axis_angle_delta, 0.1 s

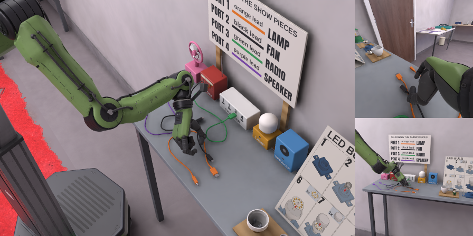R 282 -578 36, 7 -56 -82, -98 -18 4, 13, tips 17 27 107, 17 67 107, 6 43 75, -10 40 66. Base. Camera -347 -1154 1127, 47 49 -74, 66 -75 -8

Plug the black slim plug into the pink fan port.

position: 0.8 -1.8 -0.4; rotation: 0.74 -0.67 0.00 0.5; gripper: 1.3; thumb: 0.0 0.0 -0.1; index: 0.0 0.0 0.0; middle: 0.0 0.0 0.0; ring: 0.1 0.0 0.0
base: 0.0 0.0 0.0
